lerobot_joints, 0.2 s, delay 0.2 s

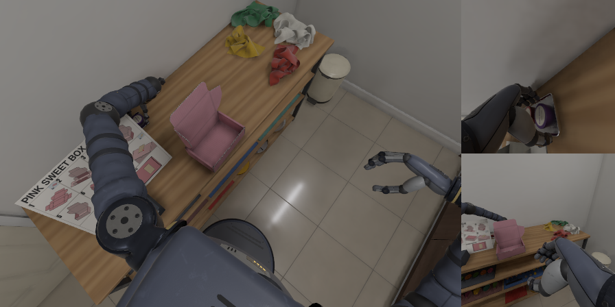R joints 35 41 -3 105 103 -92 8, 459 -201 1199, -35 58 -73, 73 66 17, 40, tips 15 19 124, 21 74 125, 4 75 126, -12 75 122, -27 77 110. L joints 76 61 -120 51 72 -80 93, 380 694 898, -45 -4 -89, 18 -98 -4, 74, tips 15 -3 124, 21 -91 125, 4 -91 126, -12 -91 122, -28 -94 107. Torso joints 805. Base. Camera 164 33 1749, 29 21 -93, 49 -87 -4
{"right_j1.pos": 34.8, "right_j2.pos": 41.1, "right_j3.pos": -2.9, "right_j4.pos": 104.8, "right_j5.pos": 102.5, "right_j6.pos": -92.2, "right_j7.pos": 7.7, "right_grip.pos": 42, "right_thumb_x.pos": 15.1, "right_thumb_y.pos": 19.3, "right_thumb_z.pos": 124.2, "right_index_x.pos": 20.9, "right_index_y.pos": 74.5, "right_index_z.pos": 125.5, "right_middle_x.pos": 3.9, "right_middle_y.pos": 74.5, "right_middle_z.pos": 125.6, "right_ring_x.pos": -12.4, "right_ring_y.pos": 75.2, "right_ring_z.pos": 121.7, "right_little_x.pos": -27.1, "right_little_y.pos": 76.8, "right_little_z.pos": 109.6, "left_j1.pos": 75.8, "left_j2.pos": 61.3, "left_j3.pos": -120.3, "left_j4.pos": 50.8, "left_j5.pos": 71.8, "left_j6.pos": -79.7, "left_j7.pos": 93.1, "left_grip.pos": 77, "left_thumb_x.pos": 15.1, "left_thumb_y.pos": -2.5, "left_thumb_z.pos": 124.4, "left_index_x.pos": 21.0, "left_index_y.pos": -90.9, "left_index_z.pos": 125.3, "left_middle_x.pos": 3.9, "left_middle_y.pos": -91.4, "left_middle_z.pos": 125.6, "left_ring_x.pos": -12.1, "left_ring_y.pos": -91.5, "left_ring_z.pos": 121.7, "left_little_x.pos": -27.6, "left_little_y.pos": -93.6, "left_little_z.pos": 107.5, "t1.pos": 804.7, "forward.pos": 0.0, "left.pos": 0.0, "turn_left.pos": 0.0}

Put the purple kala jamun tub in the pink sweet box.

{"right_j1.pos": 34.9, "right_j2.pos": 41.1, "right_j3.pos": -3.0, "right_j4.pos": 104.7, "right_j5.pos": 102.5, "right_j6.pos": -92.2, "right_j7.pos": 7.7, "right_grip.pos": 42, "right_thumb_x.pos": 15.0, "right_thumb_y.pos": 19.7, "right_thumb_z.pos": 124.3, "right_index_x.pos": 20.9, "right_index_y.pos": 74.7, "right_index_z.pos": 125.6, "right_middle_x.pos": 4.0, "right_middle_y.pos": 74.5, "right_middle_z.pos": 125.7, "right_ring_x.pos": -12.4, "right_ring_y.pos": 75.2, "right_ring_z.pos": 121.7, "right_little_x.pos": -27.1, "right_little_y.pos": 76.9, "right_little_z.pos": 109.6, "left_j1.pos": 74.2, "left_j2.pos": 60.4, "left_j3.pos": -120.0, "left_j4.pos": 49.5, "left_j5.pos": 72.2, "left_j6.pos": -78.6, "left_j7.pos": 93.3, "left_grip.pos": 76, "left_thumb_x.pos": 15.2, "left_thumb_y.pos": -2.7, "left_thumb_z.pos": 123.9, "left_index_x.pos": 21.0, "left_index_y.pos": -91.1, "left_index_z.pos": 125.3, "left_middle_x.pos": 3.9, "left_middle_y.pos": -91.6, "left_middle_z.pos": 125.6, "left_ring_x.pos": -12.1, "left_ring_y.pos": -91.6, "left_ring_z.pos": 121.7, "left_little_x.pos": -27.7, "left_little_y.pos": -93.6, "left_little_z.pos": 107.5, "t1.pos": 804.7, "forward.pos": 0.2, "left.pos": 0.0, "turn_left.pos": 0.0}
